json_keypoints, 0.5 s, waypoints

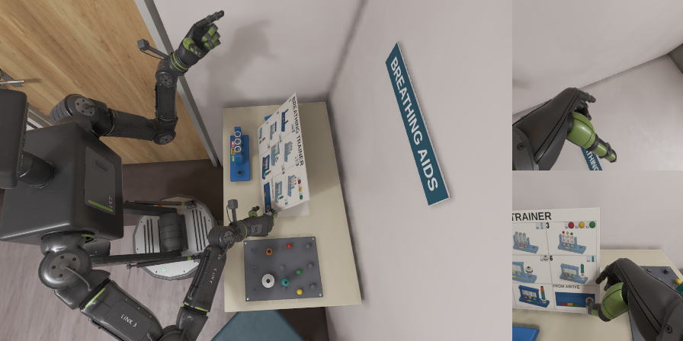R 544 -120 932, 25 58 -78, 93 -38 2, 24, tips 15 20 124, 15 73 125, 7 43 74, -10 40 66, -21 39 60. L 486 265 1367, 52 -64 57, -63 -74 -25, 72, tips 15 12 123, 15 -106 124, 6 -43 75, -10 -40 66, -21 -39 60. Base. Camera 497 -324 1862, 5 36 -93, 98 -21 -3
{"right": {"points": [513.6, -189.5, 1025.7, 523.2, -112.0, 932.0, 563.9, -128.6, 932.7], "thumb": [15.3, 19.6, 124.0], "index": [15.1, 73.4, 125.0], "middle": [6.6, 43.5, 73.9], "ring": [-9.9, 40.0, 65.9], "little": [-20.9, 39.4, 59.5]}, "left": {"points": [423.7, 342.0, 1299.4, 457.7, 231.6, 1355.5, 515.1, 299.3, 1378.9], "thumb": [15.1, 12.3, 123.0], "index": [15.3, -105.6, 123.8], "middle": [6.3, -43.4, 74.7], "ring": [-9.8, -39.7, 65.8], "little": [-21.3, -38.8, 59.6]}, "base": [0.0, 0.0, 0.000]}

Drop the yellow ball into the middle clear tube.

{"right": {"points": [537.6, -377.0, 1007.0, 562.4, -296.1, 919.1, 599.9, -318.6, 919.8], "thumb": [15.3, 19.7, 124.0], "index": [15.0, 74.1, 125.0], "middle": [6.6, 43.5, 73.3], "ring": [-9.9, 40.4, 65.4], "little": [-21.3, 39.4, 58.9]}, "left": {"points": [423.7, 341.3, 1299.4, 457.8, 231.0, 1355.6, 515.1, 298.6, 1378.9], "thumb": [15.0, 12.0, 123.1], "index": [15.6, -105.7, 124.2], "middle": [6.3, -43.1, 74.8], "ring": [-9.9, -39.8, 65.7], "little": [-20.6, -38.6, 59.5]}, "base": [0.1, 0.2, 0.000]}
